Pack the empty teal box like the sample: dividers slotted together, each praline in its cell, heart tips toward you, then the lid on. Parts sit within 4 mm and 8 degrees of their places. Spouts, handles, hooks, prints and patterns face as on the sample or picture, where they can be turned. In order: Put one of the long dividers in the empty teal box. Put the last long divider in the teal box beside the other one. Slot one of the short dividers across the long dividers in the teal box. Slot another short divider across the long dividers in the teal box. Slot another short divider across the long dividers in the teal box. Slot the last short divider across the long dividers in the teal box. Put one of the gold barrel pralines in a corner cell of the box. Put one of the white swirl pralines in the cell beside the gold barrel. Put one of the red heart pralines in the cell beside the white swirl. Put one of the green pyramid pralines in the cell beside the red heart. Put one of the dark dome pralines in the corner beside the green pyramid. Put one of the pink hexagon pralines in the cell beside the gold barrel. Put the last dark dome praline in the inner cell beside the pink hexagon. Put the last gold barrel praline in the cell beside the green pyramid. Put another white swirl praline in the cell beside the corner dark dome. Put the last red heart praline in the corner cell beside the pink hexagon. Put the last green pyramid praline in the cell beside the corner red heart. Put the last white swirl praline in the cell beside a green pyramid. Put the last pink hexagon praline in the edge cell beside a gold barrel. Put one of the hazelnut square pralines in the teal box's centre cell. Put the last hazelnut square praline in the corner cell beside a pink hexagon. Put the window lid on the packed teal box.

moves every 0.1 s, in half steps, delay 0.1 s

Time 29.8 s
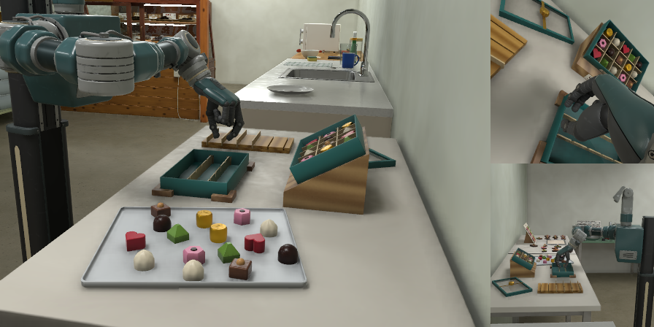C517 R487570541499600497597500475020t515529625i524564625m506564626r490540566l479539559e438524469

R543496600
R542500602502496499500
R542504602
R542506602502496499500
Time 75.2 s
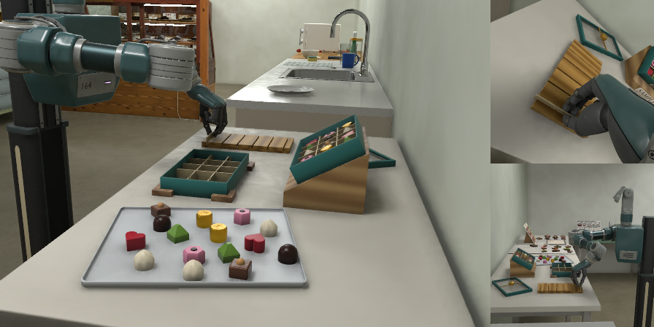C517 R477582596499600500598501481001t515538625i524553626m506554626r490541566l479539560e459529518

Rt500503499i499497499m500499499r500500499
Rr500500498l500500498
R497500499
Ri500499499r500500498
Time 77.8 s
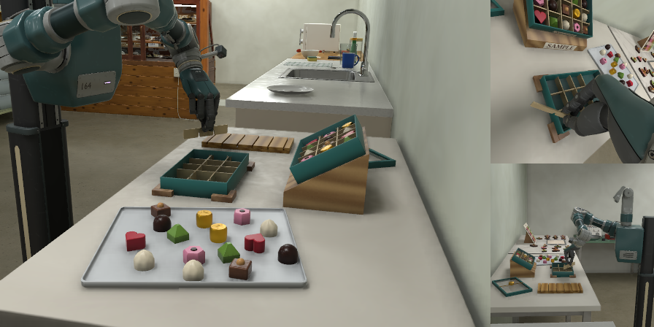C517 R477566541500600501550501413000t514537625i523550626m506553625r490540562l478540557e445493487

R498500416500538500500e465496453
R498502416498540501500e464474466
R498502416498540501500e461458477
R499502417498538501500e463468476
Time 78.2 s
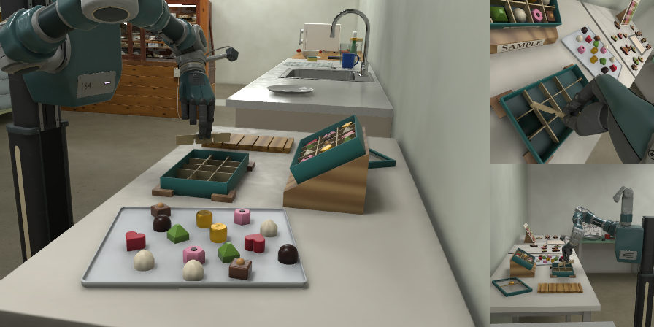C517 R477566523500600501524501403000t514537625i523550626m506553625r490540562l478540557e438491478

R499506417500538500500e468494468
R499510417500538500500e472510464
R499514425500534500500
R498516437498528501500
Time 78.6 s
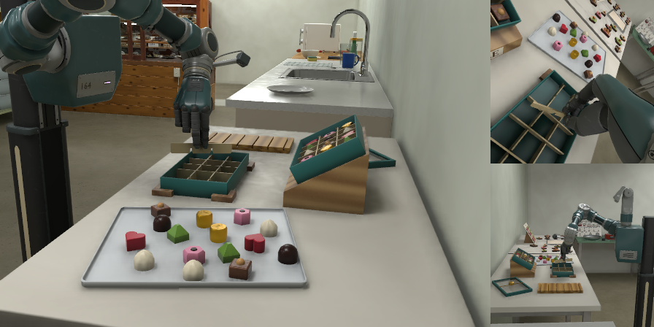C517 R477568505500600501496501400000t514537625i523550626m506553625r490540562l478540557e430488471

R498520461497520499500
R500522481497512499500
R500514496
R498506501500500500500
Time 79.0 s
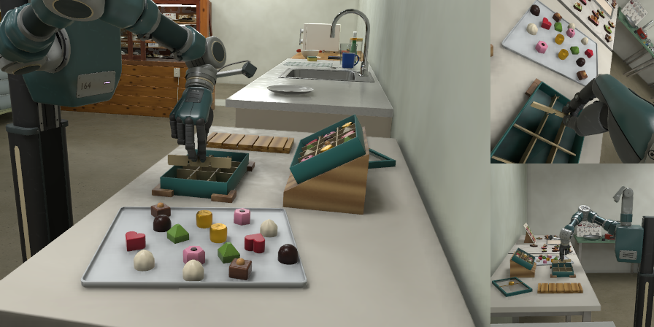C517 R476571495500600501482501402000t514537625i523550626m506553625r490540562l478540557e428491468

hold
hold
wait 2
R500498504
hold
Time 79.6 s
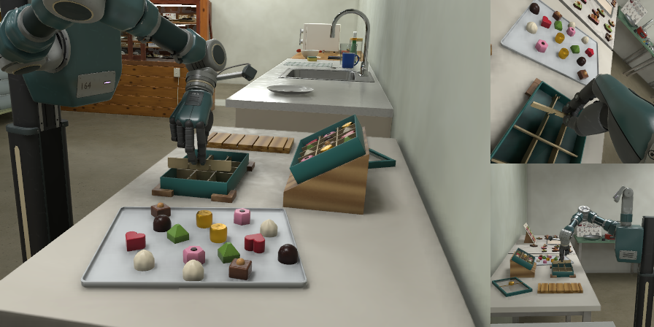C517 R476573495500600501481501402000t514537625i523550626m506553625r490540562l478540557e428491467

R500498504
hold
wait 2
R498500501501510502500
R498502501502518503500
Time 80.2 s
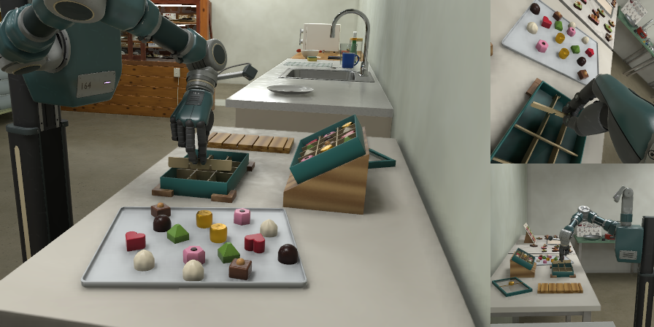C517 R477572495500600501481501402000t514537625i523550626m506553625r490540562l478540557e429491468

R500502500503524505500
R500502500502522506500
R500504500500514504500
R499508503500504504500
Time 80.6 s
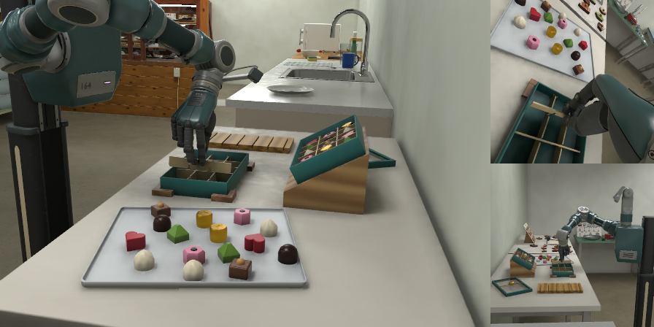C517 R477573495497600503467502406000t514537625i523550626m506553625r490540562l478540557e430493468

R501510502501500502500
R501508502501500497500
R501506502498500494500
R498506504497500492500
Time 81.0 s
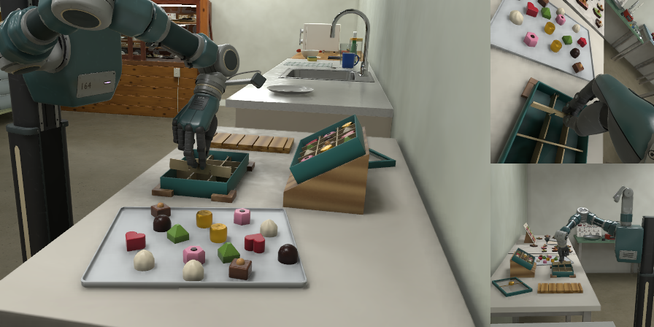C517 R477575495496600504465502406000t514537625i523550626m506553625r490540562l478540557e431494468

R495506503499500491500
R495506503499500491500
hold
hold
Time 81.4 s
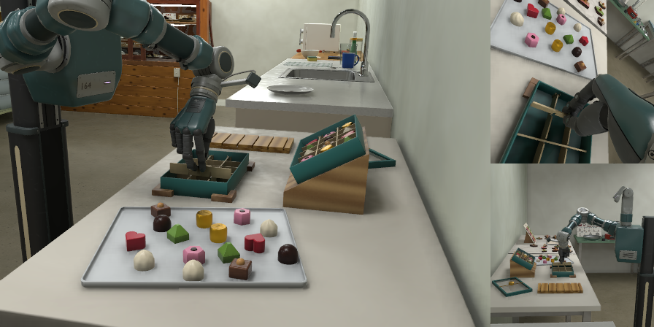C517 R477576495502600503465503406000t514537625i523550626m506553625r490540562l478540557e430495467

hold
R498508501
R498516501499500498500
R498518501
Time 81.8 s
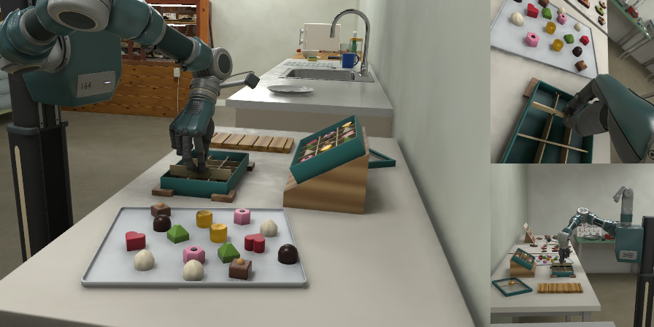C517 R477577495502600502465503406000t514537625i523550626m506553625r490540562l478540557e430495467

R499514503
R499512503
R498510501
R499506503
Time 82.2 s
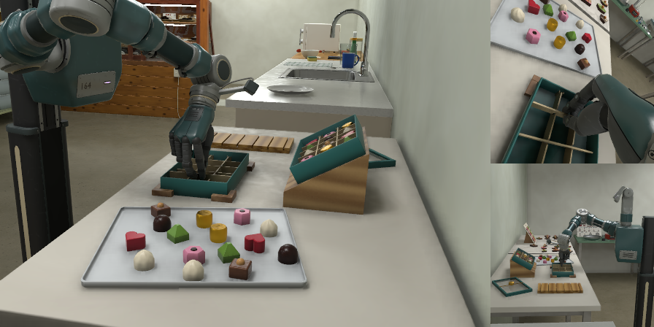C517 R477580495503600502465503406000t514537625i523550626m506553625r490540562l478540557e431497467

R500504507
R500504504
R498504501
hold
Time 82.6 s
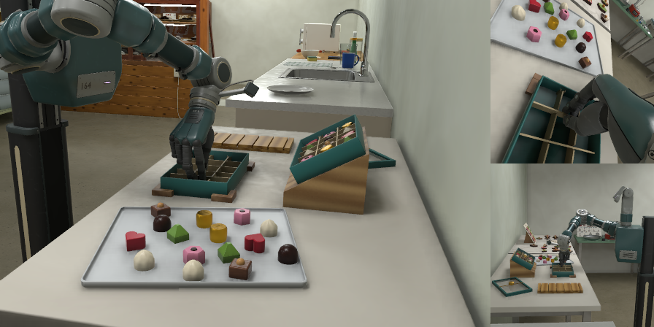C517 R477582495503600502465503406000t514537625i523550626m506553625r490540562l478540557e432498467

hold
R499500503
hold
Rt501506498m500498499
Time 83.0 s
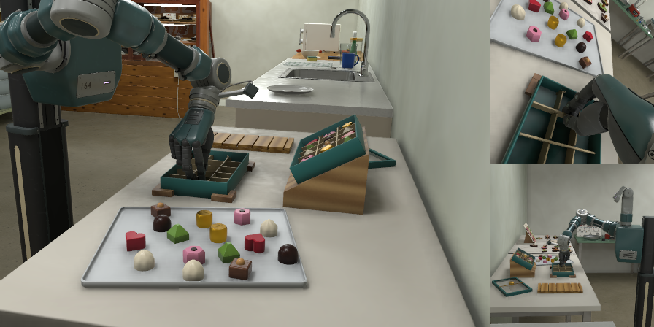C517 R476582495503600502465503406000t514537625i523550626m506553625r490540562l478540557e431498467

R499504503t502508498i501501500m500497499r500501499l501500499
R499508503498500501500r500501498l501500498
Rr500501498
Rr500501498l500500498
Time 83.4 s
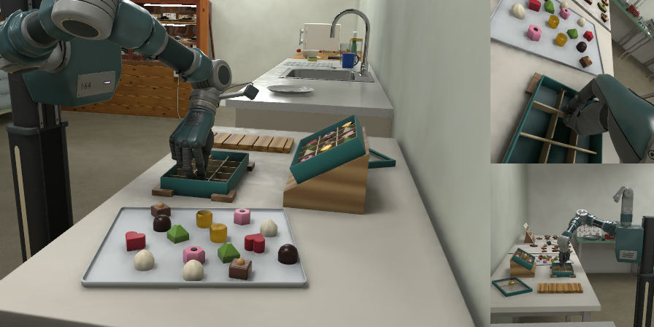C517 R477583495503600501465502406000t515538625i524550625m506553625r490541561l479540555e432498467

hold
hold
Rt501503499m500499499
R499500503t501500500i500501500m500500501r500500501l500500501
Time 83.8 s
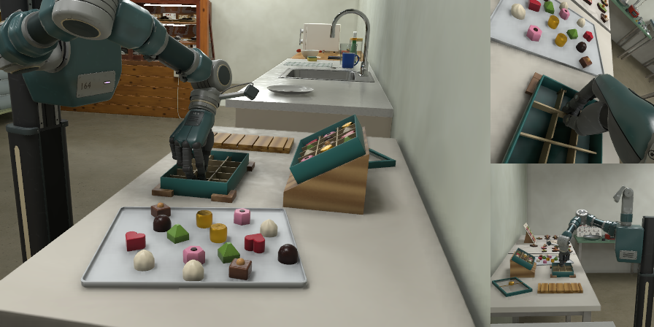C517 R477583495502600501465502406000t515538625i524550625m506553625r490542560l478540554e432498468

Rt500499500m500501500
Rt500499500i500503501m500502500
R499498503t500499500i501506502m500503500
R499494503t500498500i500506501m500504500
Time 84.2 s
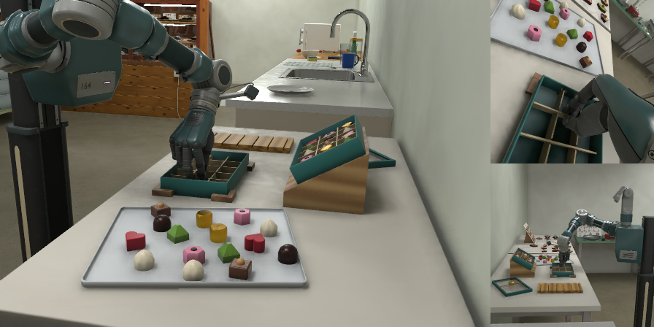C517 R477583495502600501465502406002t514535625i523550626m506554625r490542561l478540555e432498468

R499476503t501493499i500511500m500508500r500499501l501500501
R497460502t501493499i500512499m500509500r500498503l500500502
R498450504i501511500r500498503e487468501
R499454503t500498500i500505499r500499503l500500502
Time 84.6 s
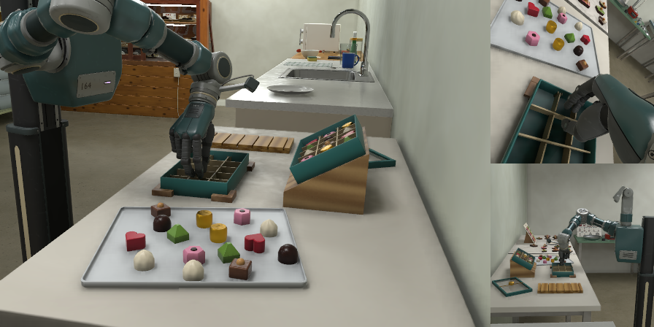C517 R476578495503600501465502406019t515529624i523563626m506563625r490540563l478540556e431496467

R501470502r500500502
Rr500500502l501500502
Rt500501500
hold
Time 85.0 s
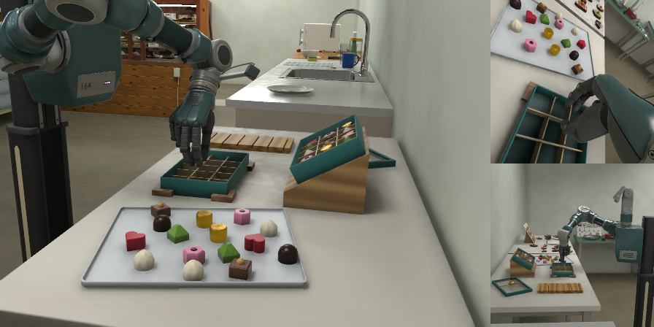C517 R477573495502600501465502406022t515528624i523565625m506565625r490540566l479540559e429492468

Rl500499501
Rt500496501i500506502m500496498
Rt499483502i498519503m499485486
Rt500470501i495531501m499478467
Rt501468499i496531497m500483461
Rt501475497i494520496m501494470
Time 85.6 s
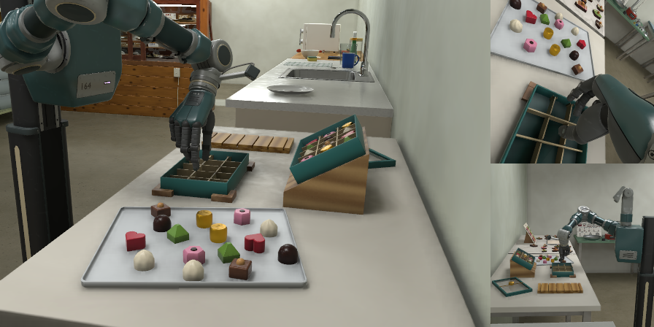C517 R477573495502600501465502406040t514512626i521586628m505549608r490540566l478539560e429492468

Rt500487497
Rm501500494
Rm500501496
Rm500501496
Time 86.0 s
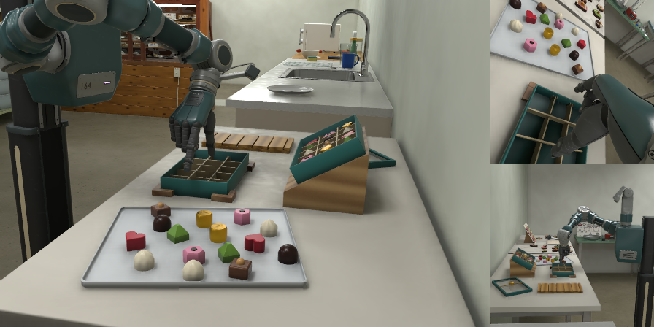C517 R477573495502600501465502406070t515489623i516605624m506543578r490540566l478539560e429492468

Rt500502501i500498501
R500496496t500511502i500489502
R500494486497504499500t500516501i500484501
R504490469498508501500t500512500i499487500
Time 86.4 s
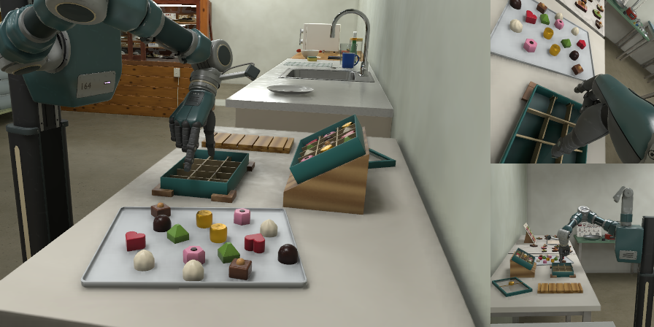C517 R477573495502600501465502406070t515489623i515604624m506543574r490540566l478539560e429492468

R506486453500512500500t500507500i499490500
R507484434500516500500i500489500
R509486418498518501500t500502498i500488500
R511490410499520503500t500508500i500496500
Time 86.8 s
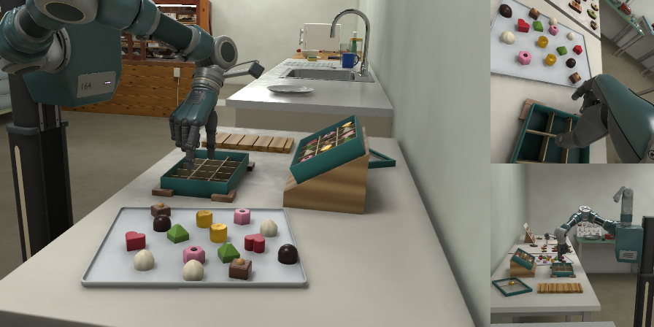C517 R478570485502600501458502409045t515504625i515584626m506543574r490540566l478539560e425492464

R511492407499522503500t500511500i500497500
R512498404498522501500t500506500i500499500
R510504405498522501500t500501500i500493500m500500499r500501499l501500499
R508514414498520501500t500500499i500499500m500500501r500501500l501500500
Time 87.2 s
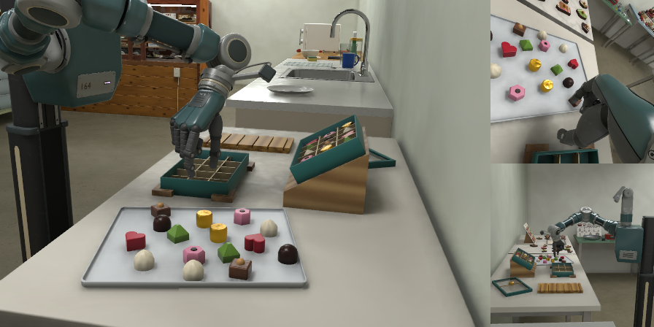C517 R481569465501600501444501417032t515513625i515577625m506543574r490540566l478539560e421494460

R507522426498516501500t500504500m500500501
R507528448498512501500t500505500r500500501
R505528471t500503500i500496499m500500499r500500499l500500499
R502522489499504498500t500502500i500500499m500500499r500499500l499500500
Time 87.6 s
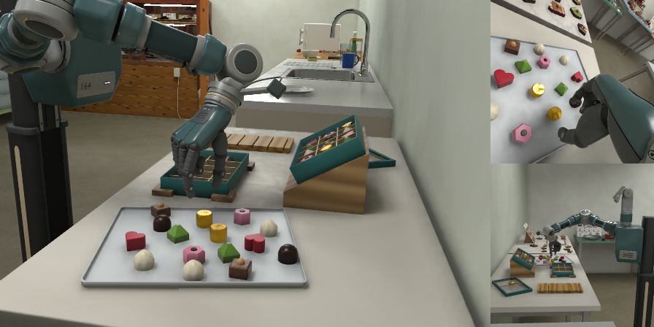C517 R482573449499600501435500424029t515516624i515576625m506543575r490540566l479539560e422499459

Ri500501500r500500501l500500501
Rm500500501r500500501l500500501
hold
hold
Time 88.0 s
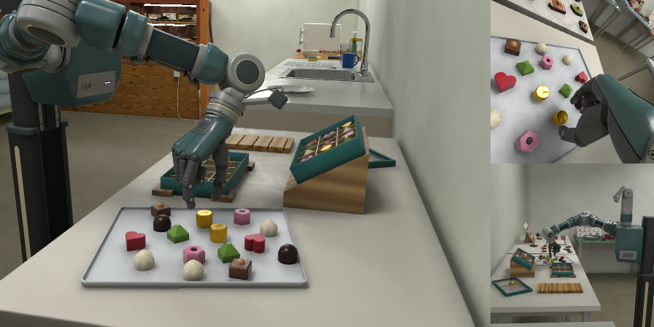C517 R483576447500600501433500426027t515518624i515576625m506543574r490540566l479539560e422501459

R499510506t500505500i500495500
R499526506498498501500e510508505
R498532504t500505500i500495500
R499524503t500504500i500495500
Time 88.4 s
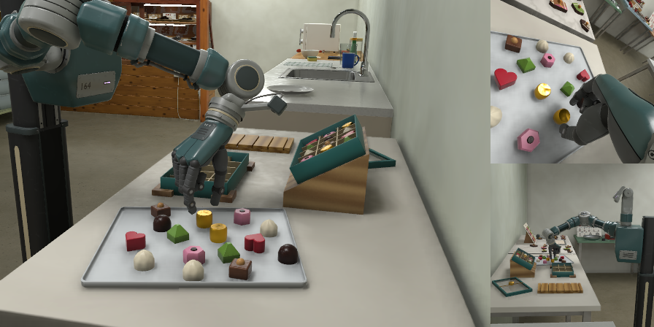C517 R483579447500600500434500425022t515521624i515573625m506543575r490540566l478539560e423502459

R498514501t500504500
R499506503t500504500i500495500
Rt500504500i500495500
Rt500505500i500495500
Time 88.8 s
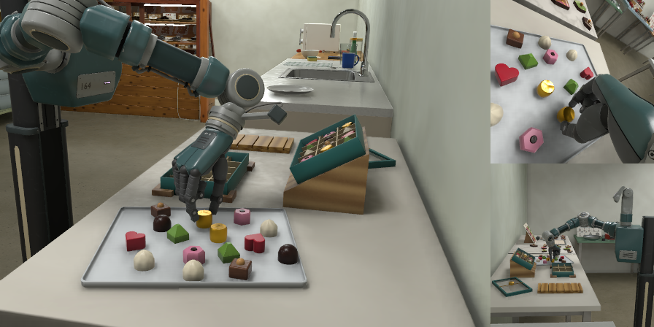C517 R483583447499600500434499425014t515526625i515567625m506543575r490540566l478539560e424503459

Rt500503499i500497499m500500499r500500499l500500499
Rt500504499i500496499m500500497r500500497l501500498
Rt500506499i501494499l501500497
Rm500500497r500500497
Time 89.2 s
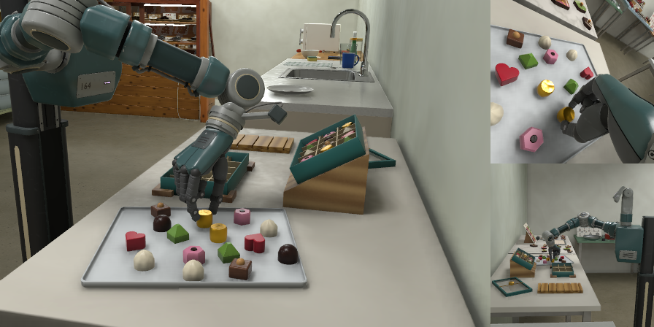C517 R483582447499600500434499425013t515527625i515566625m506543573r490540564l479539559e424503459

R498490501t500506499m500500497l500500498
R498478501
R500464519500502500500m500500498r500501498l500501498
R505454544500504500500
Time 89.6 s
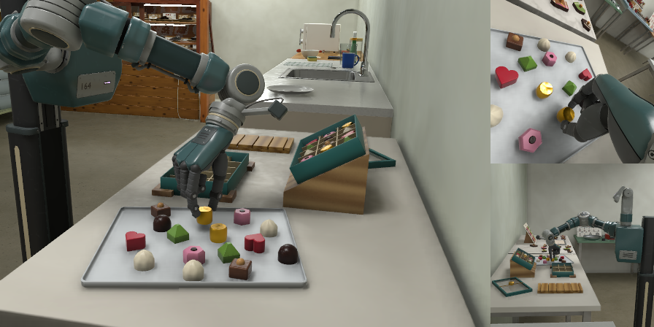C517 R483580447499600500434500425012t515527625i515566626m506543569r490540562l479539556e423502459

R509454573500506500500
R514464596500508500500
R516476609500508500500
R516480613500510500500
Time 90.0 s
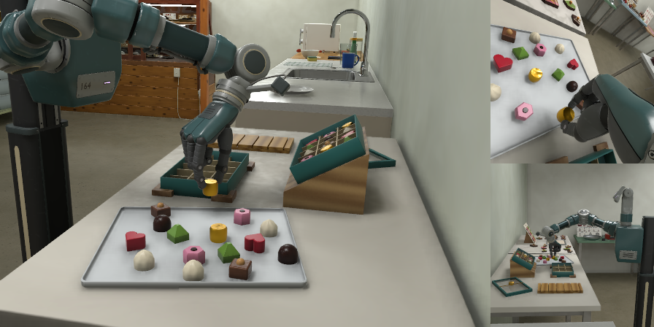C517 R485572463500600500431500428012t515527625i515566626m506543569r490541561l479540555e426498463

R514486614501510502500
R514490614501510502500e547482558
R516494613500510500500e549476568
R516494613500510500500e548488567
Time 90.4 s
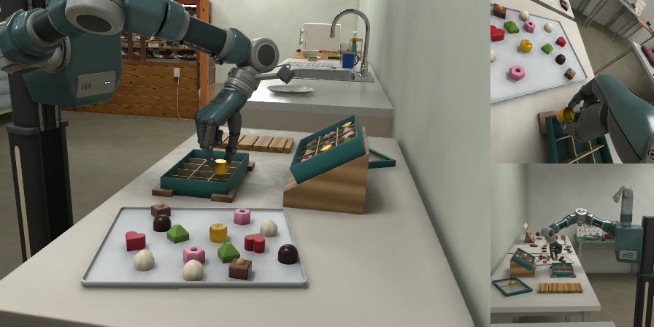C517 R488569486499600500426499433012t515527625i515566626m506543569r490541561l479540555e436496472

R516498613502510499500e545502562
R516500613502510499500
R514504614502510499500
R514510614500510500500
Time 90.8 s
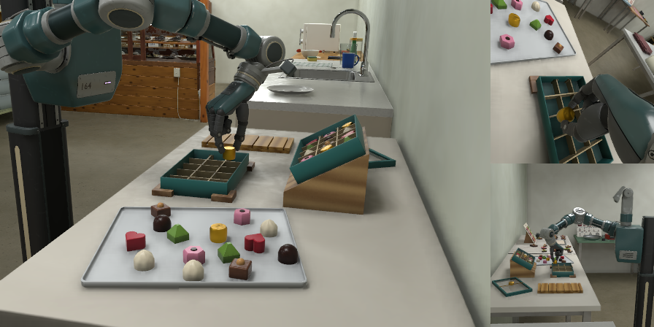C517 R491569506499600500422499438012t515527625i515566626m506543569r490541561l479540555e445494486

R513514606500508500500e541544559
R512520592500506500500e535566544
R508526564502506499500e526568526
R503530534e513556509
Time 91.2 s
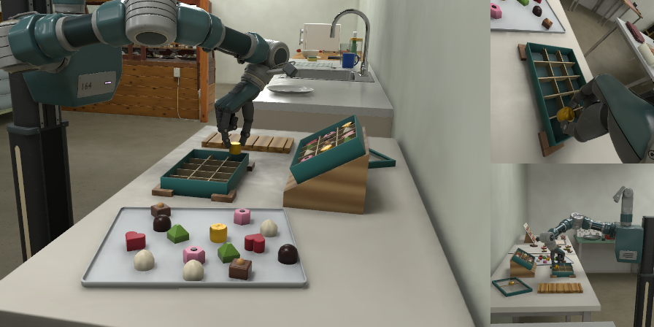C517 R494572530499600500418499443012t515527625i515566626m506543569r490541561l479540555e453503498

R499524510e507540500
R498512501e501518497
hold
Rt502505499
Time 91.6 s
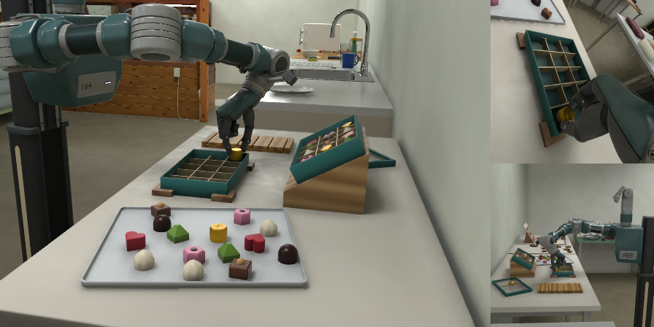C517 R495576532499600500417500444012t515527625i515566626m506543569r490541561l479540555e455511499

hold
hold
hold
R497500499
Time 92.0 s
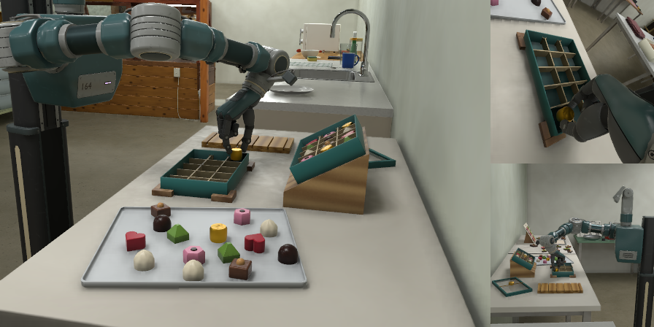C517 R495576532499600500417500444012t516527625i516566626m506543569r490541561l479540555e455511499

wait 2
R498498501
Rt499505499
R498502501t499504499i500496499
R499512503t500501500i500499500e502522499
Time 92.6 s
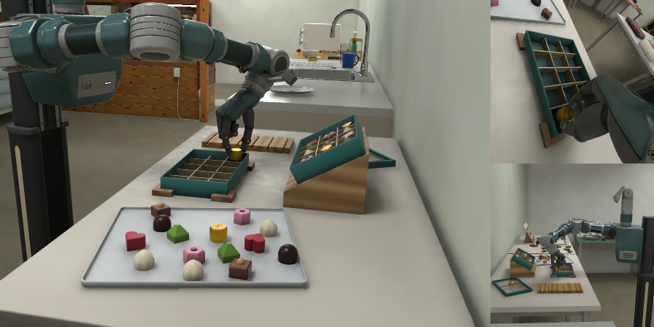C517 R495576531499600500417500444012t516527625i516566626m506543569r490541561l479540555e455511499

R499522506t501499500i500501500e504538500
R498518504t501499500i500502500
Rt500498500i500502500
R498494501500500500500t500497500i500502500
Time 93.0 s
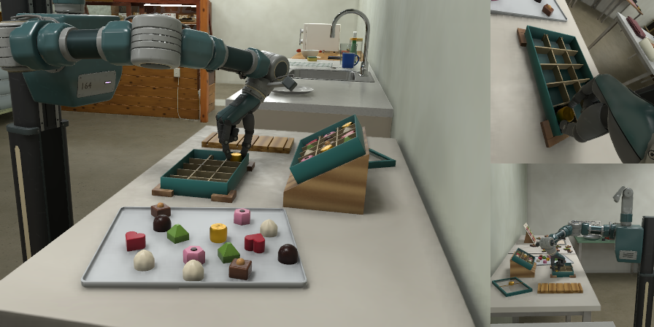C517 R495580532499600500417499444014t516526625i515567626m506543569r490541561l479540555e455515498

R498486501t500494500i500506500m500500501r500500501l500500501
R498476501t499493500m500500502r500500502l500500502e499480503
R496470493m500500502r500499503e496470498
R490470466t499499499m500500504r500499503l500500502e488464477
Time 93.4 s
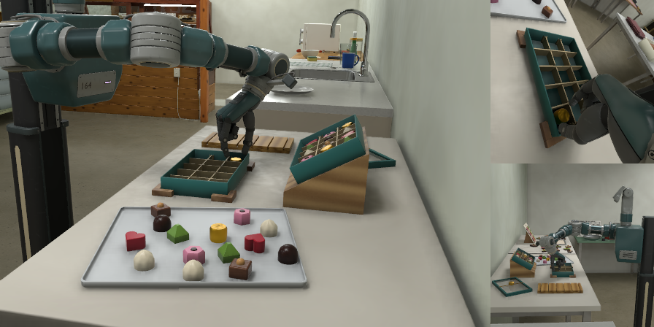C517 R495577532499600501417499444022t516521625i515573626m506543570r490541562l478540556e455513498

R483474437r500500502l500500502e476452459
R476480411m500500503r500500502e465442446
R472484397i500500499e458450439
R471486393l500499501
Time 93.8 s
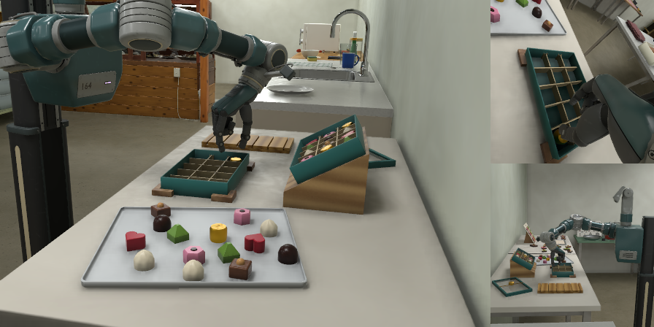C517 R492572520499600500417500444024t515520624i515574626m506543573r490540565l478540558e450503491

R471490393l501499501
R471494393e453472445
R471496393498502501500e452472452
R472494397e452484452
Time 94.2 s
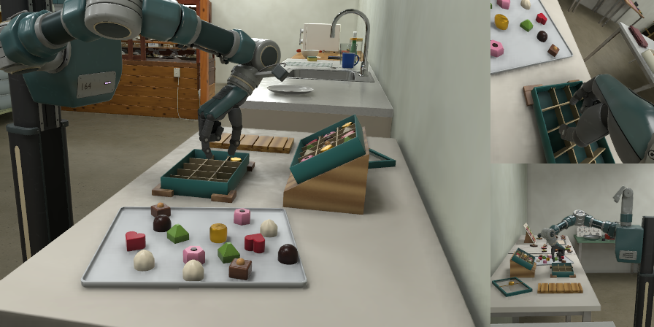C517 R487570500499600501417500444024t515520624i515574625m506543574r490540566l479539559e440497477

R470496395e450498449
R472498394e452502452
R472498394e453502457
R472500394e455506460
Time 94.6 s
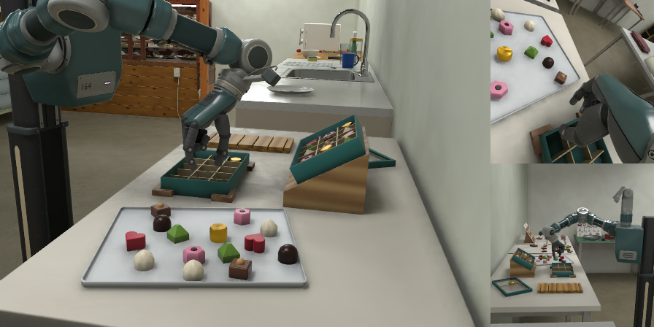C517 R481570478499600501417500445024t515520624i515574625m506543574r490540566l479539559e429495466

R472500394e456506464
R470502395
R470502395
R470506395
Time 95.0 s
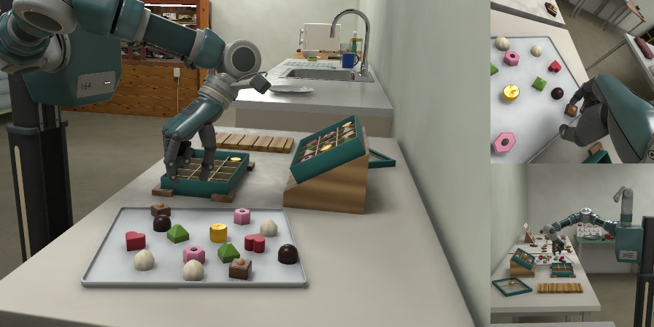C517 R475570453499600501417500445024t515520624i515574625m506543574r490540566l479539559e420496459

R472506394
R472508394
R472510397
R474512405
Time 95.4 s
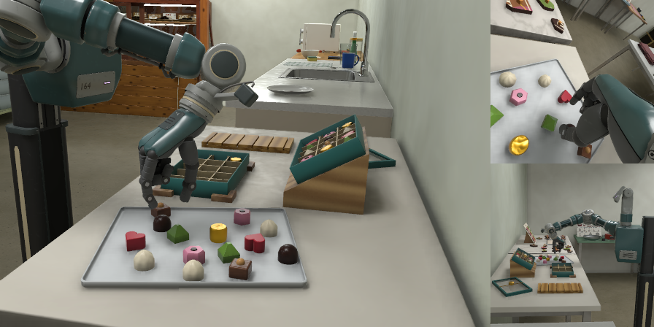C517 R469572430499600501417500445024t515520624i515574625m506543574r490540566l479539559e413499453

R478514419
R484520442
R489518464
R495512484
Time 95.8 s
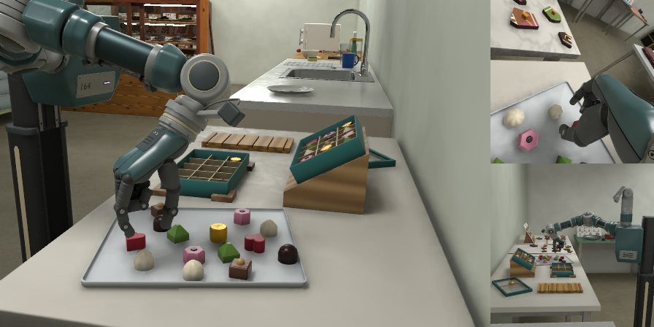C517 R465575413499600501417500445024t515520624i515574625m506543574r490540566l479539559e411503451

hold
hold
hold
hold
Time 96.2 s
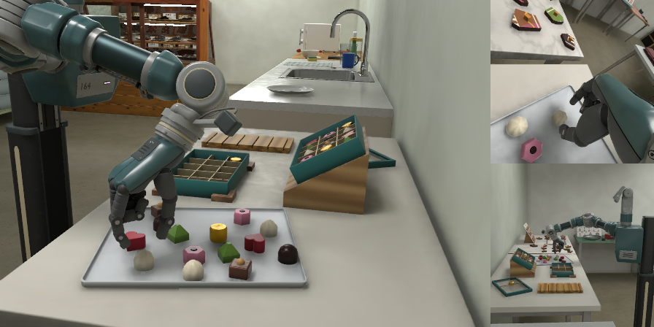C517 R464577410499600501417500445024t515520624i515574625m506543574r490540566l479539559e411504451

hold
R499496506
hold
hold
hold
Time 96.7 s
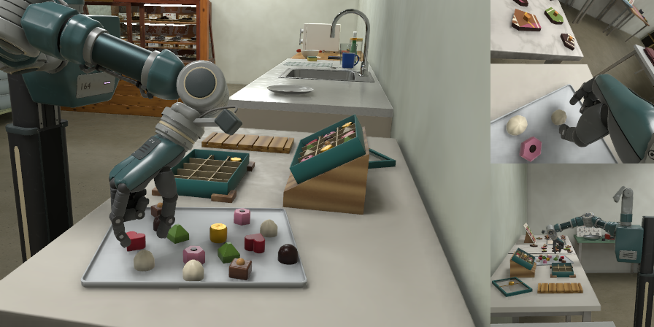C517 R464577410499600501417500445024t515520624i515574625m506543574r490540566l479539559e411504451

R499516503t500502500i500498500
R498532501t500504500i500496500
R498534501
R499520503t500503500i500497500e508524497
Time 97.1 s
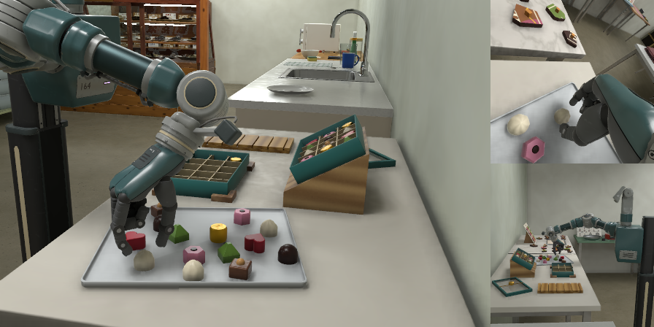C517 R464581410499600501417500445020t515522624i516571625m506543574r490540566l479539559e411506451

R500510504t500503500i500497500e502524496
Ri500497500
Rt500503500i500497500
R497498502t500503500i500497500
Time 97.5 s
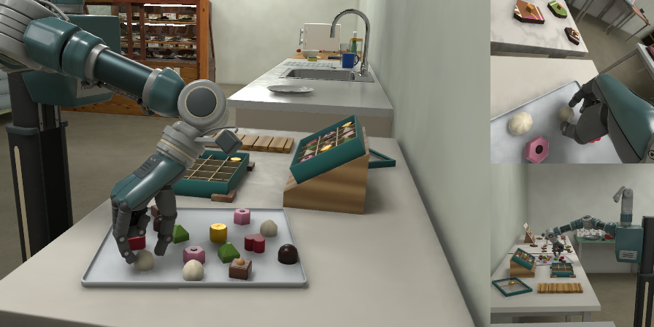C517 R465583410499600501417500445016t515525624i516568625m506543574r490540566l479539559e411509450

Ri499497500
Rt499503500i499496500
Rt500503500i500496500
R499496503t500503500i500498500
